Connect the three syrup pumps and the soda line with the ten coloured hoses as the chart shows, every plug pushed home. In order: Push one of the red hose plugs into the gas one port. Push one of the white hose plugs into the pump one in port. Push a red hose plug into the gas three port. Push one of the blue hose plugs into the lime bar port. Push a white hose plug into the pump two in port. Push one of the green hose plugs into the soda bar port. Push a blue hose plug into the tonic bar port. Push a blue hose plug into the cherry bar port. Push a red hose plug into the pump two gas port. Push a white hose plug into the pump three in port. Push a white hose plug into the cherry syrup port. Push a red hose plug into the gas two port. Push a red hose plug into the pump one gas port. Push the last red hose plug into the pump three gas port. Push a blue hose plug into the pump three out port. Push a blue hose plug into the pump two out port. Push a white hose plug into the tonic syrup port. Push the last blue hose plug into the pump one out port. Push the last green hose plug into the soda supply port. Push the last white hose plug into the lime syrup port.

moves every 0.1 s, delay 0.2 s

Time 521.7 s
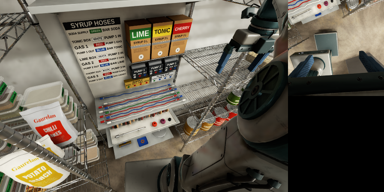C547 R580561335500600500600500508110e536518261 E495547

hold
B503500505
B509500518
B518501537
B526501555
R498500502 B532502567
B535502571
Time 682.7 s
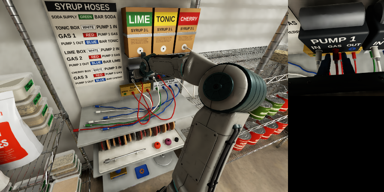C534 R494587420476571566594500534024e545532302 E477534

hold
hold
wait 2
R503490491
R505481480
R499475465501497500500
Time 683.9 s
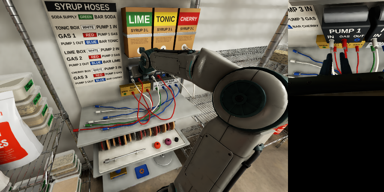C534 R490576403471570565591500541018e546528287 E477534

R455499462500480500500
R455501467500479500500
R456504473500479500500
R457506478500479500500
R458507480500479500500
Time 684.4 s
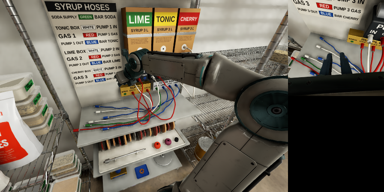C534 R469575383453571553574499567018e555531287 E477534

R459506482499479501500e503512537
R460506482499480501500e500513539
R460507483500480500500e496514540
R460507482500480500500
R460507482500480500500
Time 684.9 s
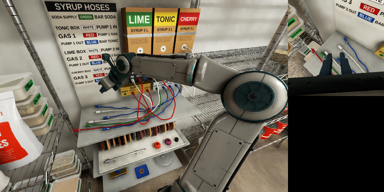C534 R450577374438571535549500587018e555536303 E477534

R461510483500480500500
R461515483500480500500
R463525484500480500500
R465536485500481501500
R471546488500484501500
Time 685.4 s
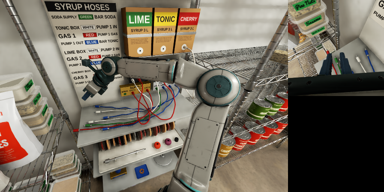C534 R430582366431571512517500599018e548543322 E477534

R477551491500488500500
R484548494500492500500
R489542496500494500500
R494531498500496500500
R496521498
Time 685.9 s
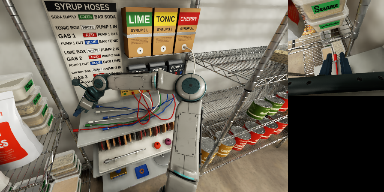C534 R414605359430571491487500599018e539555340 E477534

R498510499500499500500
hold
hold
hold
R500500500
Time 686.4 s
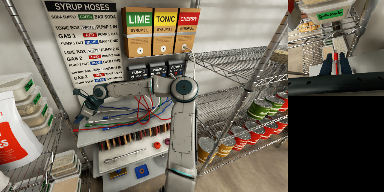C534 R412615358430571488483500599018e537560344 E477534

hold
R498506499
R495515497
R492526496500501500500
R492532496
R494530497
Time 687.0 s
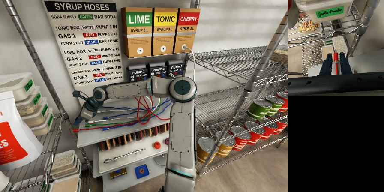C534 R411617358430571488483500599018e536560345 E477534

R497524499
R499516500
R500510500
R500505500
hold
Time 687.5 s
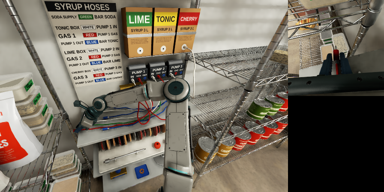C534 R408630356430571489484500599018e532563348 E477534

hold
R500501500500501500482
hold
hold
hold
hold
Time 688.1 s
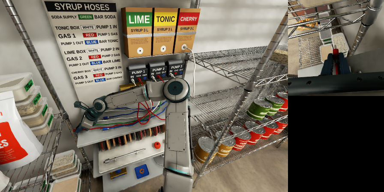C534 R408631356430570489485500599013e532563348 E477534

hold
R501487500
R501471500
R503454502500503500500
R506446504500505500500
R509441506500508500500
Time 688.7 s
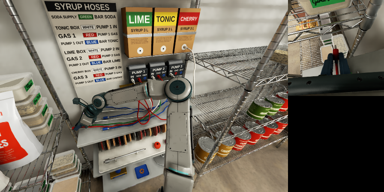C534 R409626356430571489485500599013e533561346 E477534

R510441507500509500500
R511442507500510500500
R514443509500510500500
R521446512500512500500
R530453515500513500500
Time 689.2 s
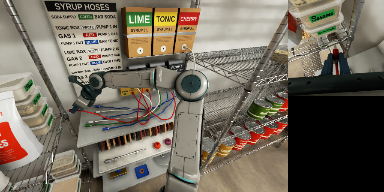C534 R413595360429571500500500600013e538549333 E477534

R540464518500513500500
R548476522500513500500e530494476
R553488524500512500500
R556495523500512500500
R557499523500511500500
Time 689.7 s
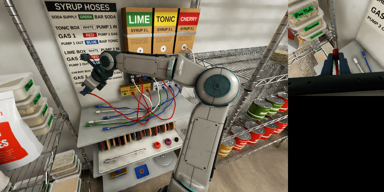C534 R432576369431571516522500597013e547540318 E477534

R556500523500511500500
R556501524500511500500
R556501523500512499500
R557500523500512499500
R558500523500512500500e522507483
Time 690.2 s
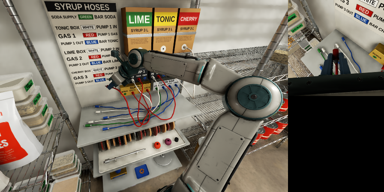C534 R460576380435570529541500591013e563542308 E477534

R558500523500511500500e522509485
R557500523500511500500e518507486
R557500523500512499500e514505486
R557500523500512500500e513505487
R558500523500512500500e512505489
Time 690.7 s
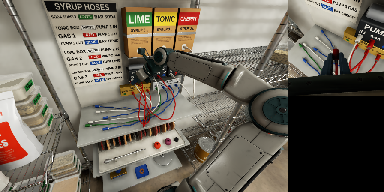C534 R488576392442570541558500581013e574545299 E477534

R557500524500511500500
R557500523500511499500
R558500523500512500500
R558499523500512500500
R557499523500512500500
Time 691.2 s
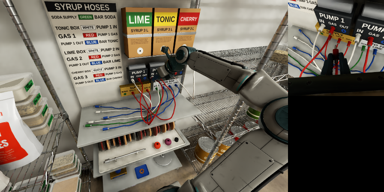C534 R517576403452571552573500568013e580548294 E477534

R557501524500512499500
R557503524500512499500
R554508527500513500500
R550514530500514500500
R540519530501513500500
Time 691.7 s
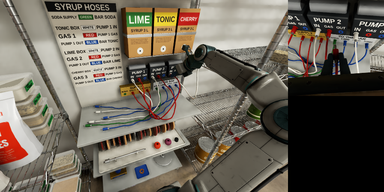C534 R546577415463571560585500552013e583550294 E477534

R530521527501511499500
R519519520500508500500
R511514514500506500500
R505507507
hold
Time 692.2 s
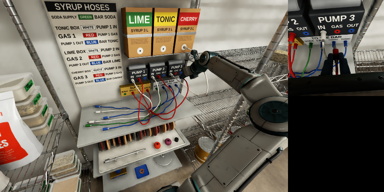C534 R562586427475571566593500536013e583553301 E477534

R500500500
hold
hold
hold
hold
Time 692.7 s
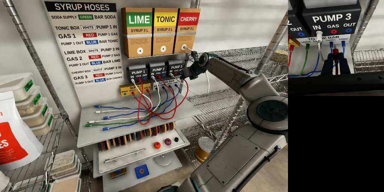C534 R563587429476571567594500534013e583554302 E477534

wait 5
R495499510
R491498519
R490498523
R493498519
R496499514
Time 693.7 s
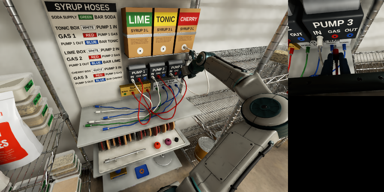C534 R561587432476571566594500534013e582555306 E477534

R495500512
R496500509
R497500509
R496500510
R496500511
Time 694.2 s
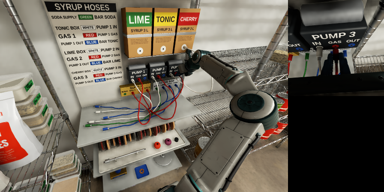C534 R558587440476571566594500534013e579557314 E477534

R496500511
R496500512
R496500511
R496499510
hold
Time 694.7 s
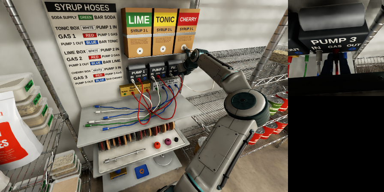C534 R557587443476572565594500534014e577558318 E477534

hold
R499500503
R501501498
R502501498
R501501498
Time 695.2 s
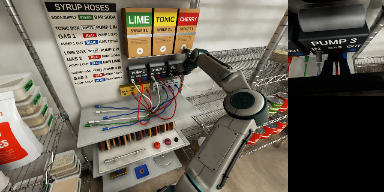C534 R557587443476572565594500534013e577558318 E477534

hold
R501501498500500500500
hold
R502500498
hold
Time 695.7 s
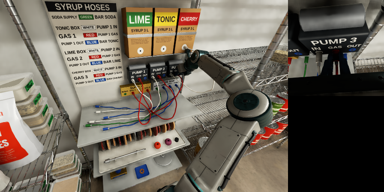C534 R558587442476570567594500533013e578558316 E477534

hold
hold
hold
R502501499499500500514
R501501500499500500511
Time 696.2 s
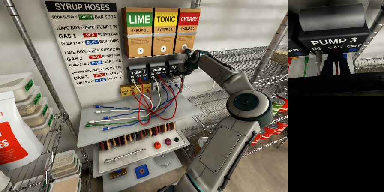C534 R558587443476570567594500534013e579558316 E477534

hold
hold
R499500500
hold
hold
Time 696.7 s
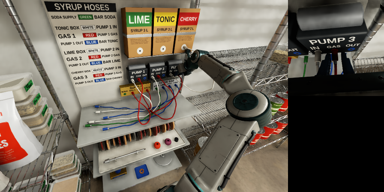C534 R558587443476571567594500534024e578558317 E477534

hold
hold
R503490490
R504481479
R499474465500497500500
R487476458500493500494
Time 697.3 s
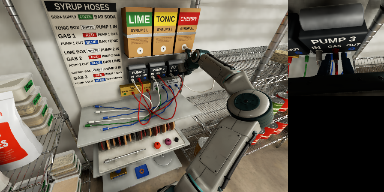C534 R558586442476571566594500534024e578557315 E477534

R475482453500489500500
R464488453500487499500
R458493455499485500500
R454495457499484500500e509500477
R453498459500483500500e510504483
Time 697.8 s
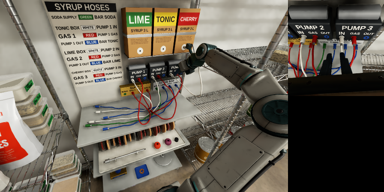C534 R548576419467571563588499547018e581550298 E477534

R450501461500482500500
R447503464499481500500
R446505467499481500500
R444506469499480501500
R444507470500480501500
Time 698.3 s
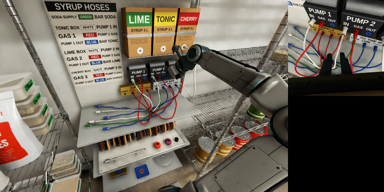C534 R524575400451571550571499570018e584550290 E477534

R445507470500480501500
R445507470500481500500e500507520
R445506470499481500500
R445506471499481500500
R446507471500481500500
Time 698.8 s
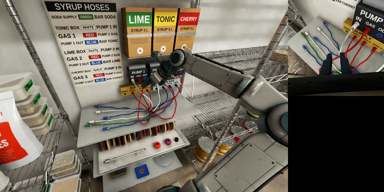C534 R497578385437571532544499590018e585553296 E477534

R446507470500481500500
R447510471500481500500
R449515472500482500500e485507534
R453525475500483501500e486512536
R459535479500484501500
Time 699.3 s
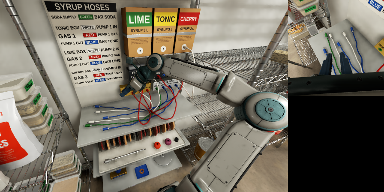C534 R472582372431571511516500599018e579554309 E477534

R468545484500486500500
R476550489500489500500
R484548493500492500500
R489542496500494500500
R493531497500496500500
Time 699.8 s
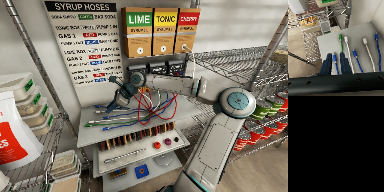C534 R453602362430571492489500599018e573561326 E477534

R496522499500498500500
R498511500500499500500
hold
hold
hold
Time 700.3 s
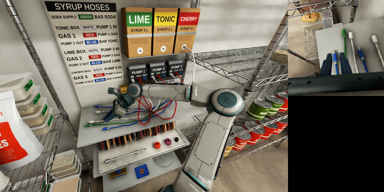C534 R450615361430571488483500599018e571566332 E477534

hold
R498510498500498500500
R495521496500496500500
R494531495500495500500
R495532496500496500500
R497527498500497500500
R499520499
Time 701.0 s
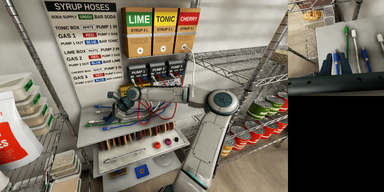C534 R448621359431571485479500598018e570569336 E477534

R500512500
R500507500
hold
R500501500
R500501500500500500482
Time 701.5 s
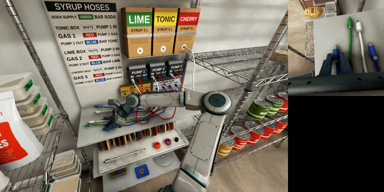C534 R447631359431571483476500597018e569573339 E477534

hold
hold
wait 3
R500487501
R501472501500501500500
R502455504501503500500
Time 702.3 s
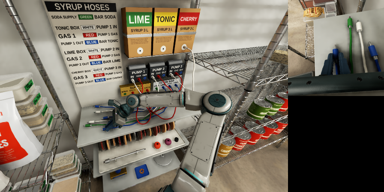C534 R447631359431570483476500597013e569573339 E477534

R505448507500506500500e502480483
R506443511500508500500e502478481
R508442512500509500500e501478479
R508443513500510500500
R510444514500511500500
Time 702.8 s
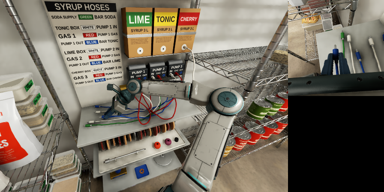C534 R450607362430571490485500599013e570565332 E477534

R516447518500512500500
R525452520500514501500
R536463524500515501500
R544473525500516500500
R549485527499516500500
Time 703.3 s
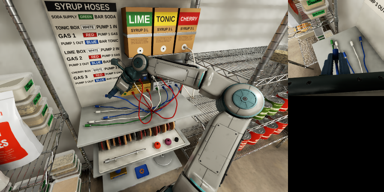C534 R458581371429571505506500600013e570554320 E477534

R552493526500515500500e519502477
R555499526500515500500e520505479
R556500526500515500500
R555500526500515499500
R555501526500514499500
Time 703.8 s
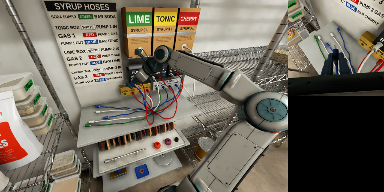C534 R484575384433570523533500595013e579553307 E477534

R555501526500514499500
R555500526500515500500
R555499526500515500500
R555499526500515500500
R556500526500515500500e505503494
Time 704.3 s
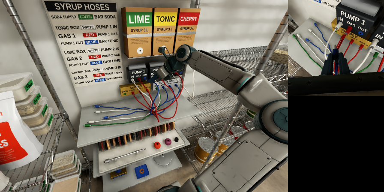C534 R511576397441571539555500583013e584553298 E477534

R556500526500515500500e504503496
R556500525501515500500e503502499
R555500525501515499500e501501501
R555501526501515499500
R555503528501516498500
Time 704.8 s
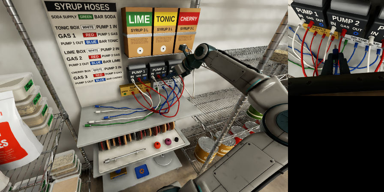C534 R539576410452570553574500567013e586554296 E477534

R553509530502516497500
R548514532503516495500
R539520531503515494500
R529521527503513493500
R517519520503509493500
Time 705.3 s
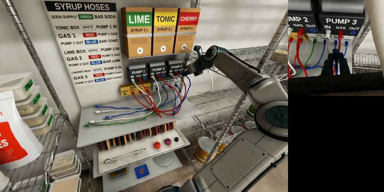C534 R563579423469571564588496547013e586555299 E477534

R509514514502506495500
R504508507
R501503503501501499500
hold
hold
